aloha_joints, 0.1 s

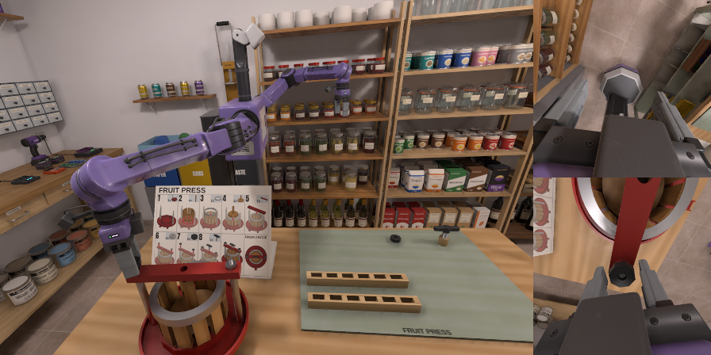R joints 136 77 -125 48 111 -108 -121, -98 -815 241, 0 0 -100, 46 -89 0, 48. L joints 131 39 60 86 -24 -110 87, 540 216 370, 1 0 -100, 22 -98 0, 94. Torso joints 836. Base. Camera 274 -1226 625, -11 91 -40, 99 9 -7
[2.291, 0.672, 1.038, 1.498, -0.414, -1.913, 1.512, 1.00, 2.377, 1.349, -2.182, 0.839, 1.932, -1.878, -2.110, 0.51, 0.836, 0.000, 0.000, 0.000]

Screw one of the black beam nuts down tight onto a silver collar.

[2.291, 0.672, 1.038, 1.497, -0.414, -1.914, 1.512, 1.00, 2.376, 1.349, -2.181, 0.839, 1.930, -1.877, -2.109, 0.24, 0.836, 0.000, 0.000, 0.000]
